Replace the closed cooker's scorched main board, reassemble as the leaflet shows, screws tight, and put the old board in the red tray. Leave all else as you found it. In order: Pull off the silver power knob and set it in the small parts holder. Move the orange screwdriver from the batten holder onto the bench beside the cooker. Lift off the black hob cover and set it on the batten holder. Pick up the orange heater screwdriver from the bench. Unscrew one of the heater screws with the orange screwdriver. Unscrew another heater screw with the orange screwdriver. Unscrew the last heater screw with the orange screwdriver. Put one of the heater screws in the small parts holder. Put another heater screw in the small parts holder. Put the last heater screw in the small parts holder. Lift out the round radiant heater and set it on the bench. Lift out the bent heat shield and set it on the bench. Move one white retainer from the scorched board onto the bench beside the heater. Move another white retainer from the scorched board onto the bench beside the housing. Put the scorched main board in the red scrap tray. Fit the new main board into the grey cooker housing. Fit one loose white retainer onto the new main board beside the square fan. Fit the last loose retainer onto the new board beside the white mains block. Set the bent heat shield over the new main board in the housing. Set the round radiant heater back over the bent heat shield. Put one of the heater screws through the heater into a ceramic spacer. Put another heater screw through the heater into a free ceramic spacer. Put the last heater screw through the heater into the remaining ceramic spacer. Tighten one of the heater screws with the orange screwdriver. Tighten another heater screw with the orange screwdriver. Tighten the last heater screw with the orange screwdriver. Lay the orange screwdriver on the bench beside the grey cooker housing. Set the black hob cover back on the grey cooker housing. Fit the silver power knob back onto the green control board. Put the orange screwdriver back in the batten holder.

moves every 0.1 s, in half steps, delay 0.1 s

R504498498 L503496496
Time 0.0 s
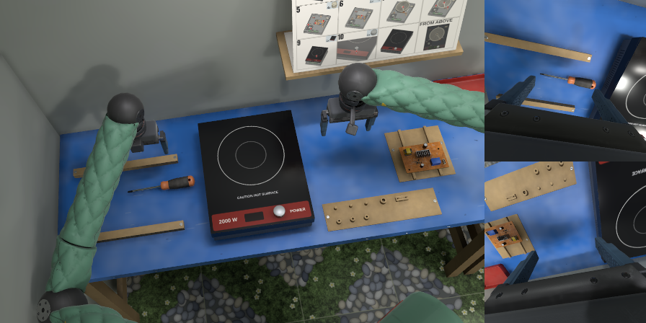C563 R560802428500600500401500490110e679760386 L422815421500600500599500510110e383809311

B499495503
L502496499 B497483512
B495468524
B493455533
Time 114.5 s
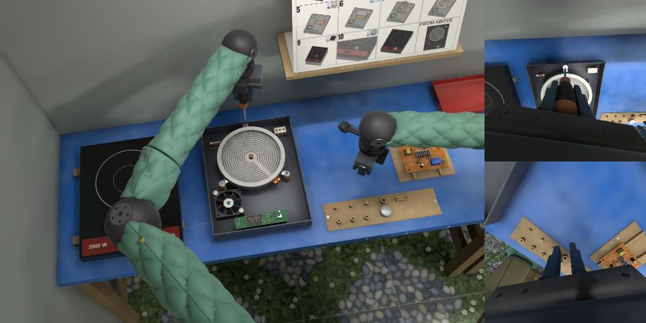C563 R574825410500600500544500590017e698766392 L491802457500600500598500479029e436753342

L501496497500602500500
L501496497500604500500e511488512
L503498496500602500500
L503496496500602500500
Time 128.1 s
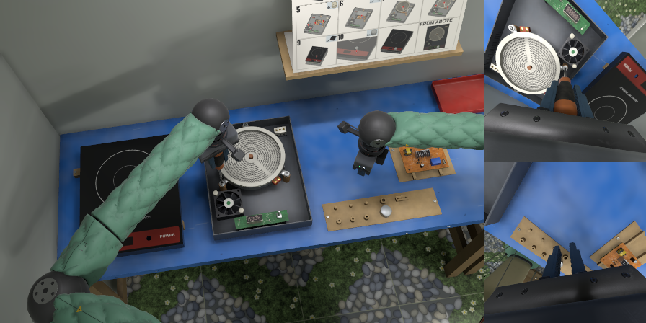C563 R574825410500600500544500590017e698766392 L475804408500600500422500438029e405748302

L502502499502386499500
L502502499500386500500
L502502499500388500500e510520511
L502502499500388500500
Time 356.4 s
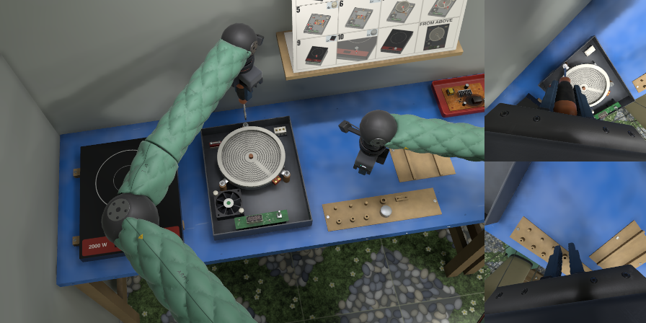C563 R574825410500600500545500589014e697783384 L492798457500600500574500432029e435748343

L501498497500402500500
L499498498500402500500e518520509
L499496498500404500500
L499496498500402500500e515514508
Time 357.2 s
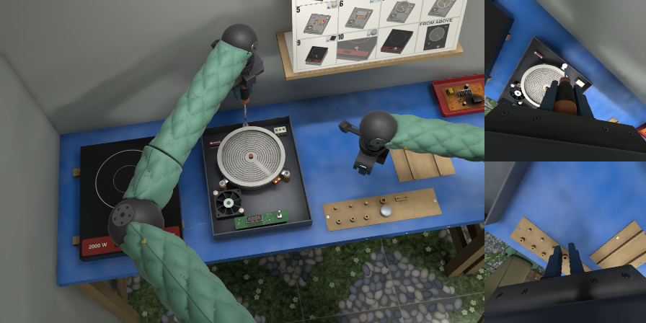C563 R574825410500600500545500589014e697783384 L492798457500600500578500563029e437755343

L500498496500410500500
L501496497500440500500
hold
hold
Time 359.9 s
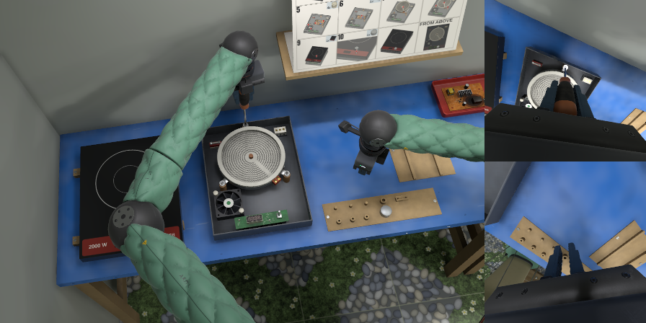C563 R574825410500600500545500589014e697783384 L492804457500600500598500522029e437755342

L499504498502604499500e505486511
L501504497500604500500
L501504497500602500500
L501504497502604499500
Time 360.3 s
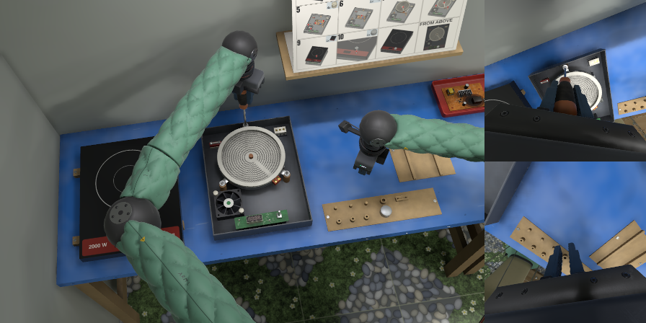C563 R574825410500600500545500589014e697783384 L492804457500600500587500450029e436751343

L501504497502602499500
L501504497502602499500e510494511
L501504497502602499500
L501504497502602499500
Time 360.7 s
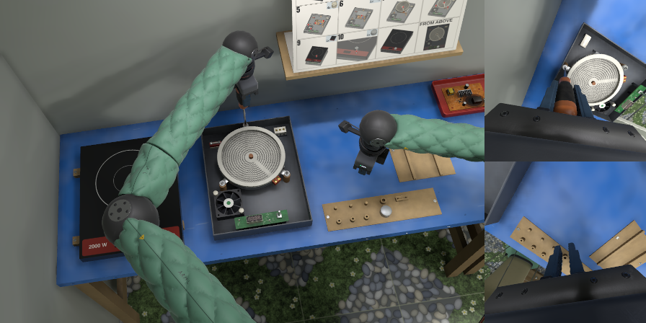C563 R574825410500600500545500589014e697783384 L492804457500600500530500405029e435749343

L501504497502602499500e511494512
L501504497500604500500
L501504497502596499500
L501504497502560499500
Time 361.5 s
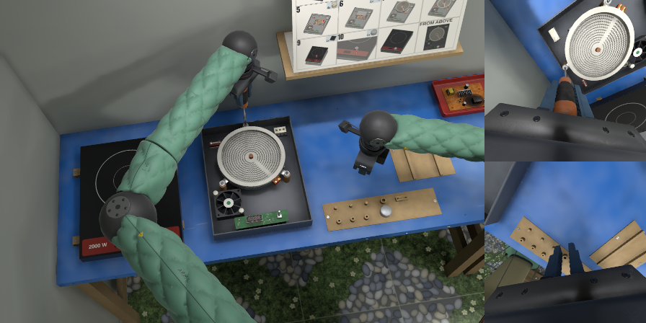C563 R574825410500600500545500589014e697783384 L492804457500600499442499419029e435746343

L501494497
L501488497502498499500
L501486497502482499500e510496511
L501490497500462500500
L500494496500434500500
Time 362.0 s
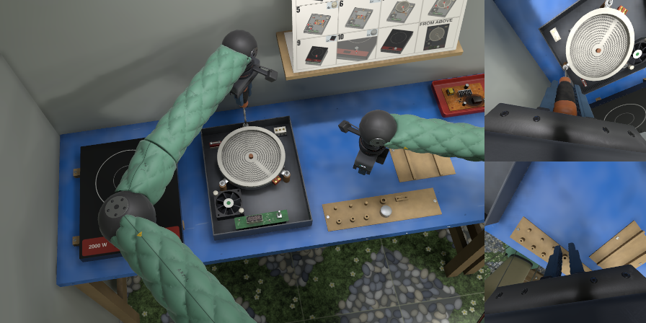C563 R574825410500600500545500589014e697783384 L492803457500600500446500416029e434745343

L501496497500412500500
L499498498500400500500e517516512
L499498498500398500500
L499496498500398500500
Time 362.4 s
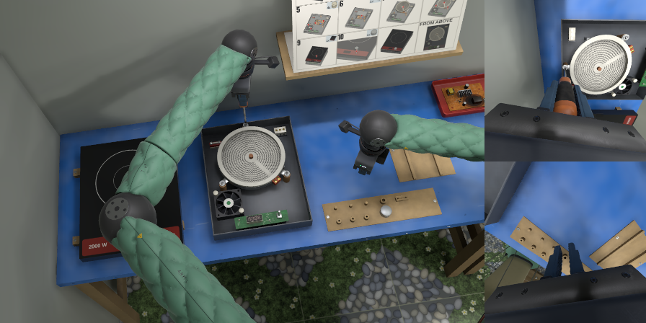C563 R574825410500600500545500589014e697783384 L492803457500600500501500400029e434747343

L501496497500400500500e517516512
L501496497500398500500
L501496497500398500500
L501498497500398500500e520520512
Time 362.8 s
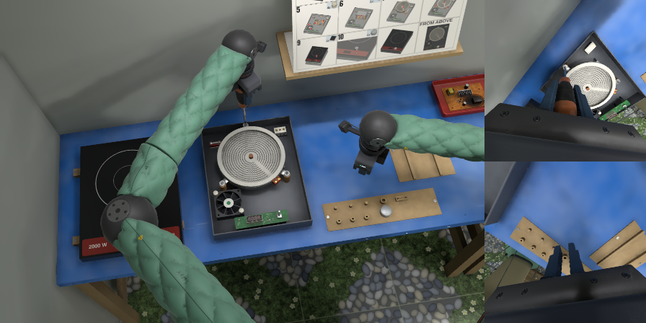C563 R574825410500600500545500589014e697783384 L492802457500600500569500427029e435749342

L501496497500398500500
L499496498500398500500e516514510
L499496498500398500500
L499496498500396500500
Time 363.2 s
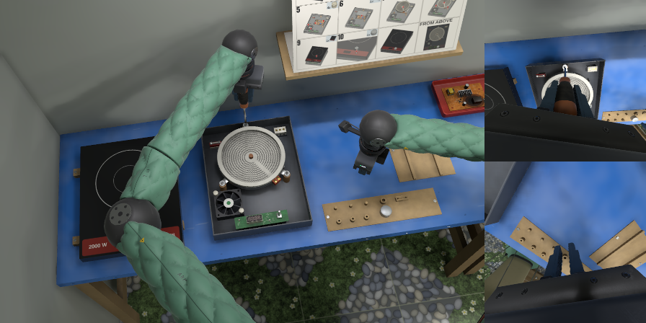C563 R574825410500600500545500589014e697783384 L492802457500600500600500492029e436753342

L500498496500398500500
L501496497500396500500e519518511
L499498498500402500500
L499504498500438500500
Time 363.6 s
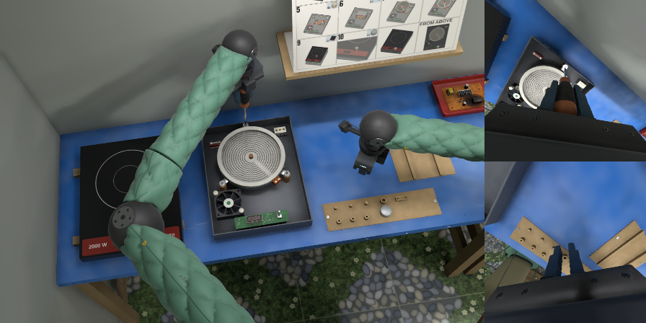C563 R574825410500600500545500589014e697783384 L492802457500600500578500562029e437756342

L500514496
L501508497500514500500
L501504497500538500500
L501504497500568500500e510492511
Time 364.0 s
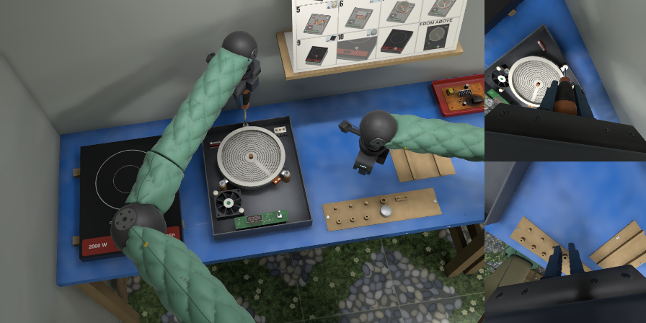C563 R574825410500600500545500589014e697783384 L492804457500600500561500579029e437758342

L501504497500590500500
L499504498500602500500
L499504498500604500500e507490510
L499504498502604499500
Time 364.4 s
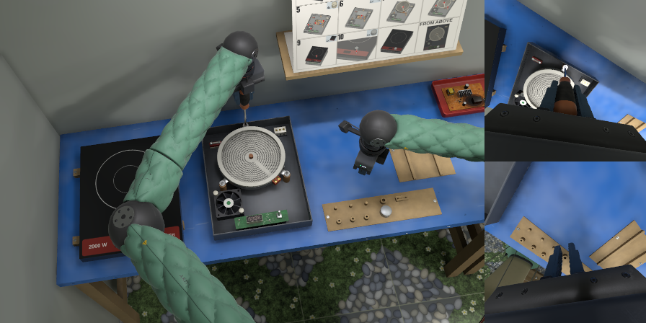C563 R574825410500600500545500589014e697783384 L492804457500600500595500532029e437755342

L501504497502604499500e505486511
L501504497500606500500
L501504497500606500500
L501504497502606499500
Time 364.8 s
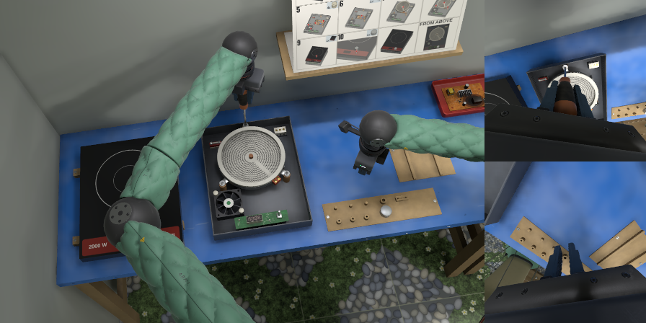C563 R574825410500600500545500589014e697783384 L492804457500600500592500460029e436751343

L499504498502604499500e510494511
L499504498502606499500
L501504497502606499500
L501504497503604501500e508490512
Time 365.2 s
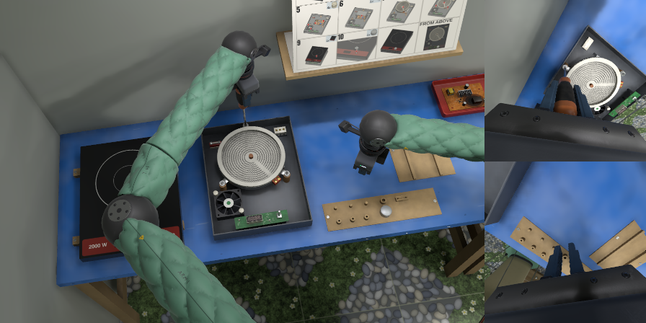C563 R574825410500600500545500589014e697783384 L491804457501600499539499408029e435749343

L501504497501604502500
L501504497500604500500
L501504497502598499500
L501504497502564499500
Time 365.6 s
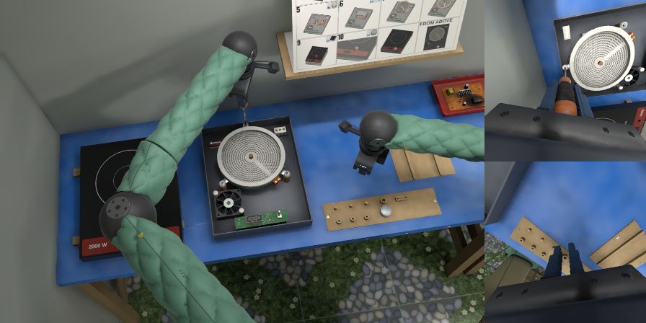C563 R574825410500600500545500589014e697783384 L492804457500600499467499406029e435746343

hold
hold
hold
L501494497
L501488497502500499500
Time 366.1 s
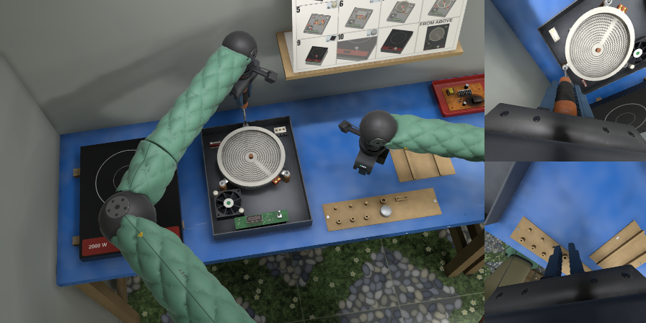C563 R574825410500600500545500589014e697783384 L492804457500600499443500418029e434746343

L501486497500484500500e513496512
L501490497500464500500e512498510
L501494497500434500500
L499496498500410500500
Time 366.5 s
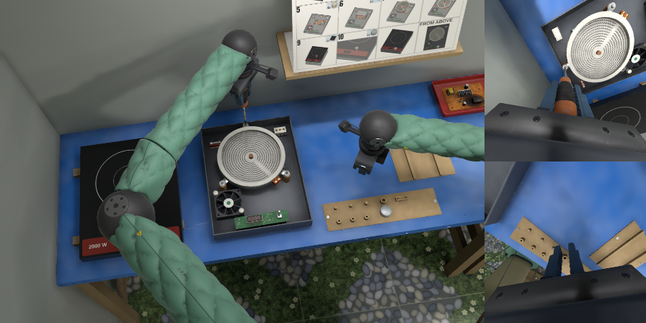C563 R574825410500600500545500589014e697783384 L492803457500600500453500412029e434744343

L499496498500400500500
L501498497500398500500e516516510
L501498497500398500500
L501496497500398500500
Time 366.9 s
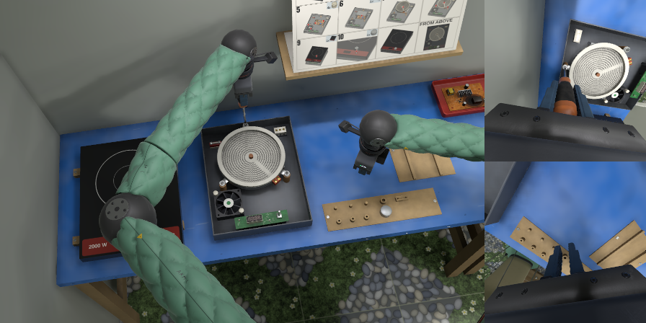C563 R574825410500600500545500589014e697783384 L492803457501600500520500402029e434747343

L501496497500398500500
L501496497500398500500e517514512
L501498497500398500500
L499496498500396500500
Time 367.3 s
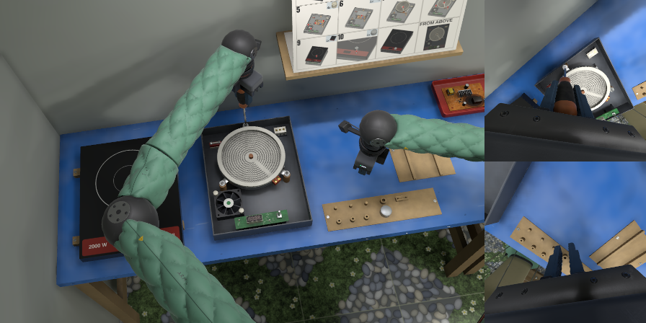C563 R574825410500600500545500589014e697783384 L492803457500600500580500441029e435750342

L501496497500398500500e520520512
L501496497500398500500
L501496497500396500500e520518512
L500498496500398500500
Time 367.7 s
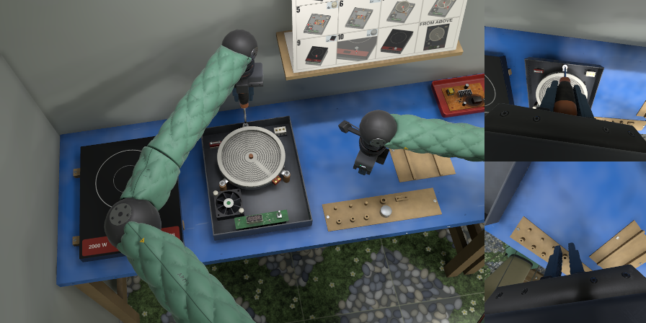C563 R574825410500600500545500589014e697783384 L492802457500600500599500512029e436753342

L499496498500400500500
L499498498500404500500e519518511
L501506497500438500500
L500510496500480500500
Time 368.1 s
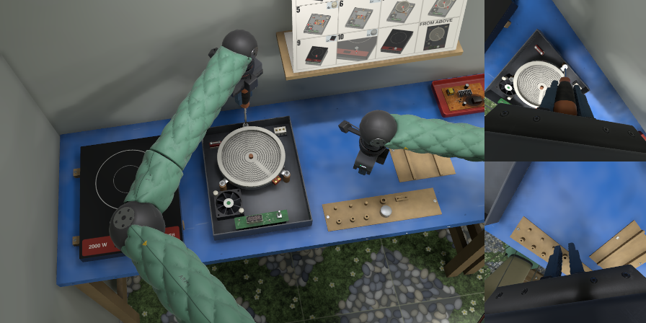C563 R574825410500600500545500589014e697783384 L492803457500600500566500575029e437757342

L500508496500514500500
L499504498500538500500
L499504498500566500500
L499504498500590500500e508488512
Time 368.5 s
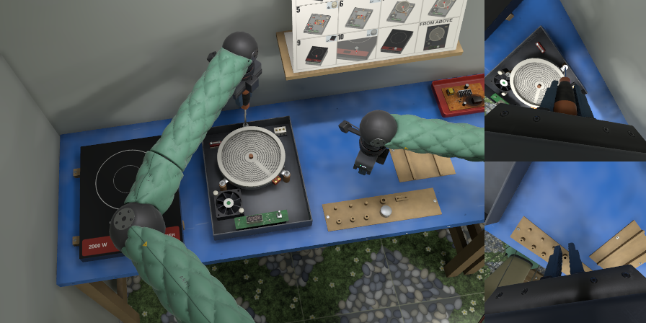C563 R574825410500600500545500589014e697783384 L492804457500600500568500573029e437757342

L499504498500602500500
L499504498500604500500
L499504498500604500500e506488508
L499504498502604499500
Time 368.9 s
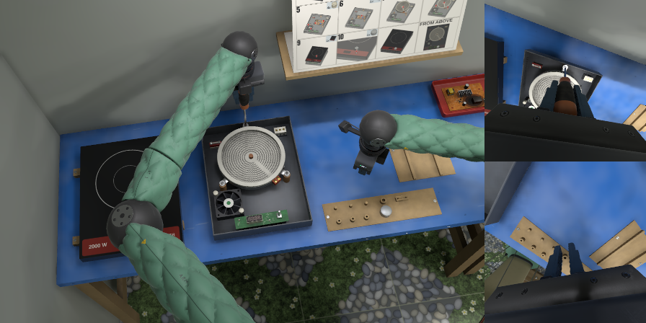C563 R574825410500600500545500589014e697783384 L492804457500600500599500514029e436754342

L501504497502604499500
L501504497503604501500
L501504497503606501500e508490512
L499504498500604500500
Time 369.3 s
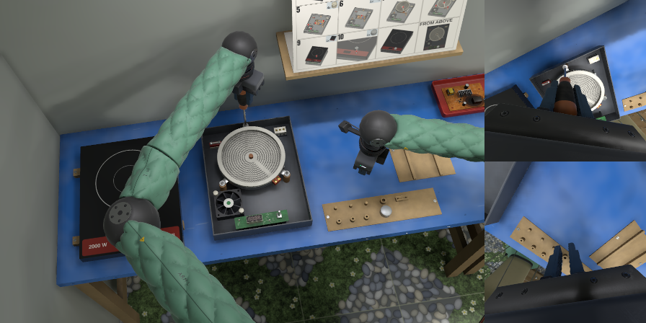C563 R574825410500600500545500589014e697783384 L492804457500600500582500443029e435751342

L499504498500604500500
L499504498502606499500e510492511
L501504497502604499500
L501504497503604501500
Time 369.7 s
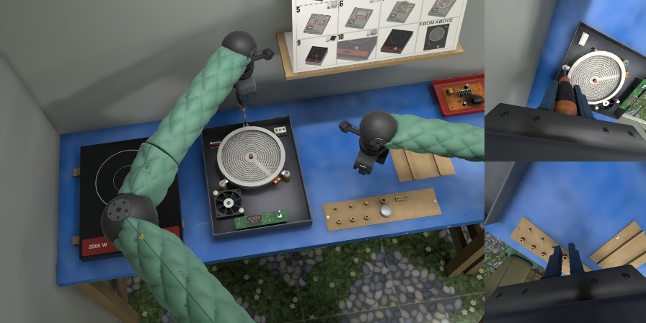C563 R574825410500600500545500589014e697783384 L491804457501600499522499402029e435748343

L502504499503604501500
L500504500502598499500e510494511
L502504499502566499500
L501504497
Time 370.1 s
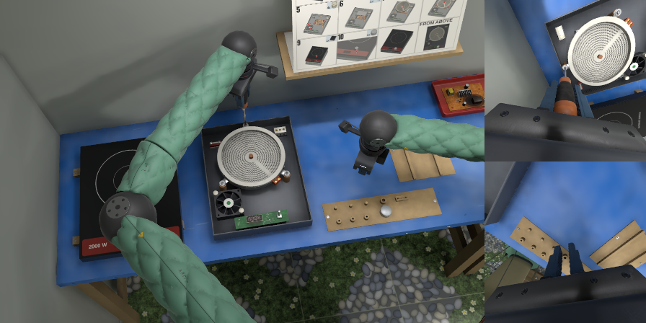C563 R574825410500600500545500589014e697783384 L491804457501600499451499413029e434745343

L501504497503506501500
hold
L501502497
L501494497
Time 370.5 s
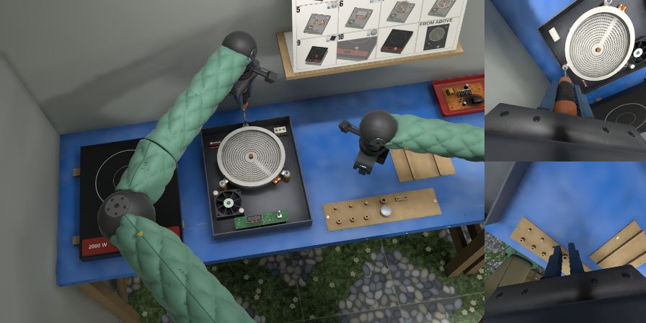C563 R574825410500600500545500589014e697783384 L491804457500600499442500418029e434745343

L502488499500498500500
L500486500500484500500
L501490497502464499500
L500494496502434499500
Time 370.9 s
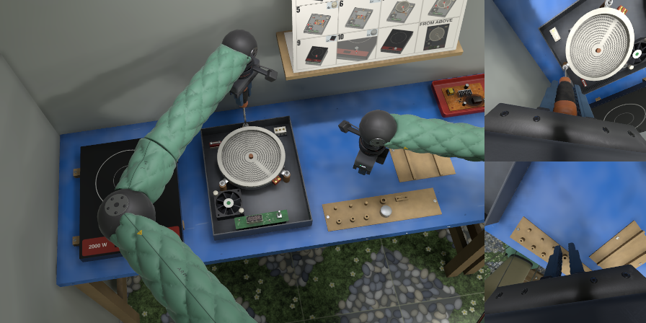C563 R574825410500600500545500589014e697783384 L492803457500600499446499416029e434744343

L500496496500412500500
L501496497500400500500e518514513
L501498497500398500500
L499496498500400500500
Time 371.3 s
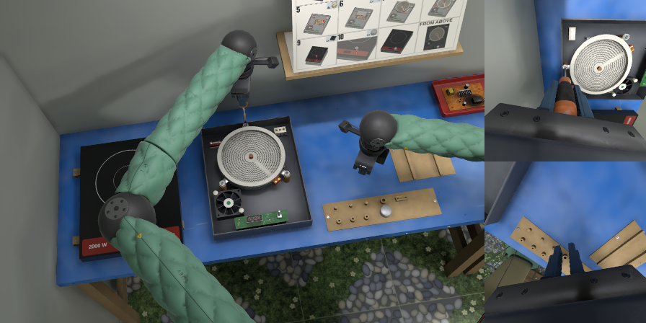C563 R574825410500600500545500589014e697783384 L492803457500600500502500400029e434747343

L500498496498396501500e517514512
L501496497500396500500
L501496497500398500500
L501498497500400500500
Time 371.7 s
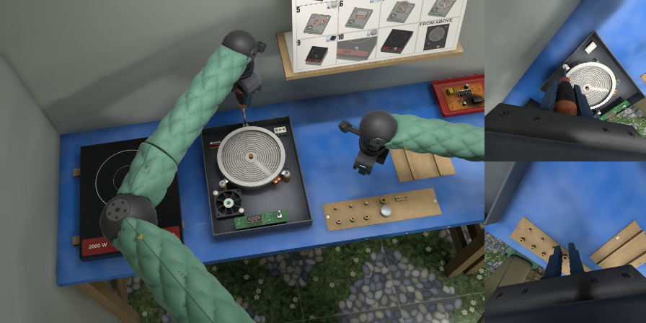C563 R574825410500600500545500589014e697783384 L491803457500600500569500428029e435749342

L501498497500398500500e517514512
L501496497500396500500
L501494497500398500500
L501498497500398500500
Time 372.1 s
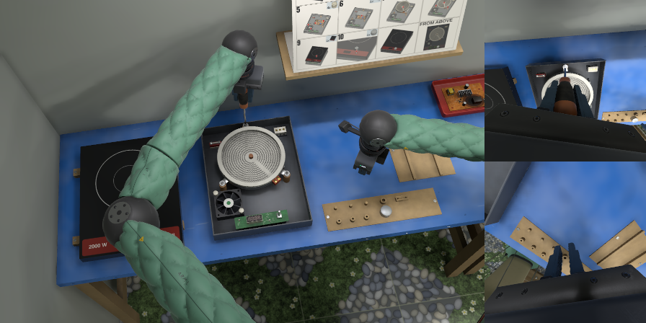C563 R574825410500600500545500589014e697783384 L492803457500600500600500493029e435751342

L499498498500396500500e519520511
L501498497500396500500
L499496498500404500500
L501504497500440500500
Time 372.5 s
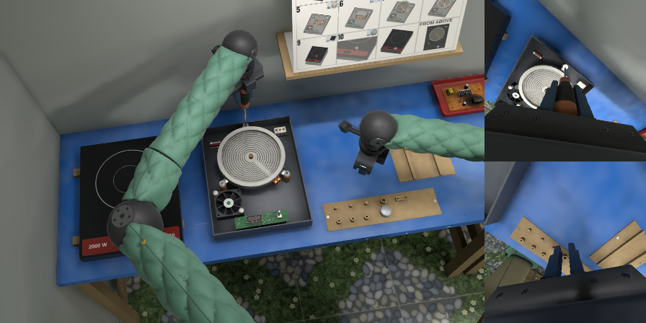C563 R574825410500600500545500589014e697783384 L492803457500600500583500556029e436755342

L501512497501480502500
L501508497501514502500
L501504497502538499500e510496511
L498504496499566498500
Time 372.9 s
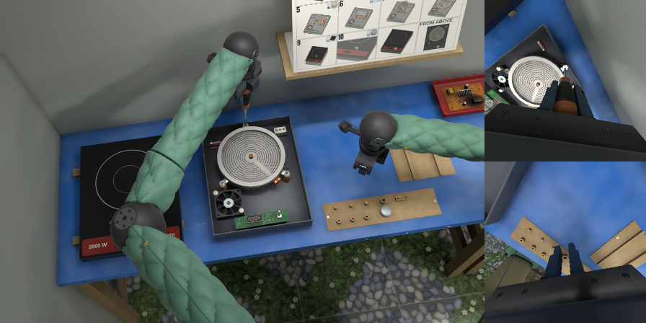C563 R574825410500600500545500589014e697783384 L492804457499600500562501579029e437757342

L499504498499590498500
L499504498500602500500e508488512
L501504497500606500500
L499504498500606500500
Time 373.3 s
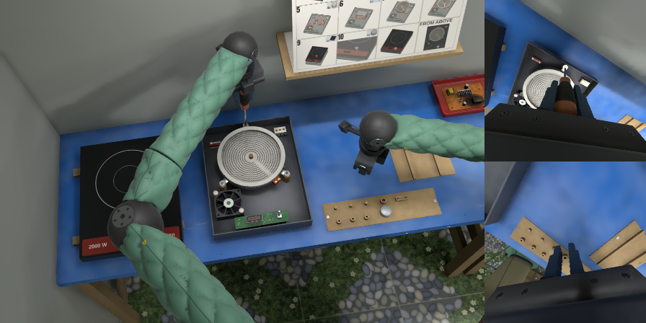C563 R574825410500600500545500589014e697783384 L492804457500600500594500533029e436754342

L499504498500604500500e506488508
L499504498502604499500
L500504496502604499500
L501504497502606499500
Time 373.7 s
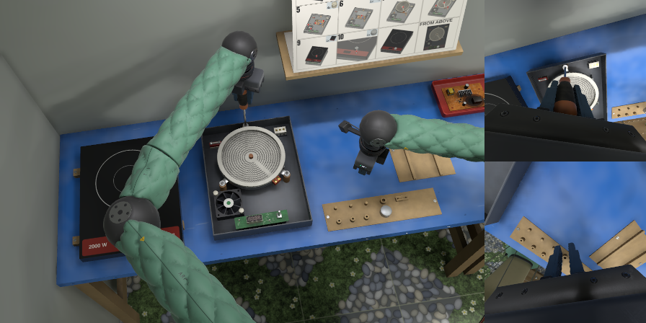C563 R574825410500600500545500589014e697783384 L491804457500600500592500460029e435751342

L499504498500604500500e511490512
L501504497500602500500
L501504497503606501500
L501504497503606501500
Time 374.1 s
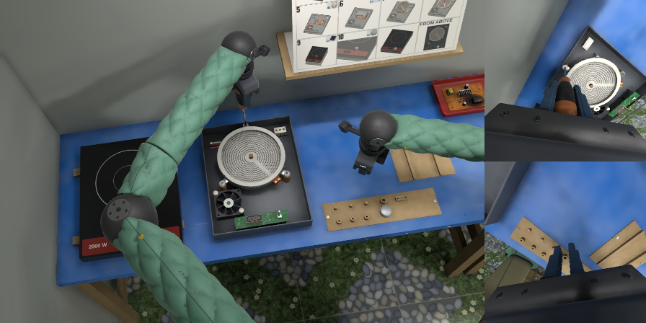C563 R574825410500600500545500589014e697783384 L491804457501600499540499409029e435748343

L499504498500606500500e510490511
L500504500500604500500
L502504499502598499500
L501504497503562501500
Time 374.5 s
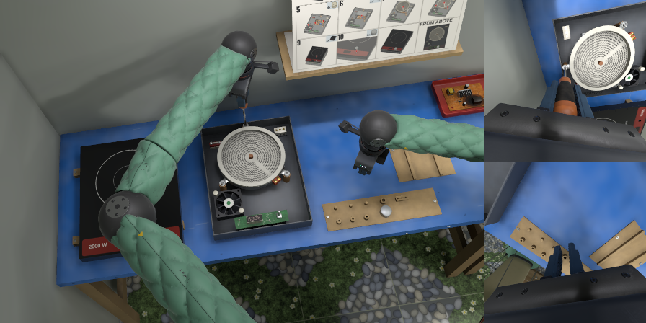C563 R574825410500600500545500589014e697783384 L491804457501600499467499406029e434745343

L501504497502526499500
hold
hold
L501494497
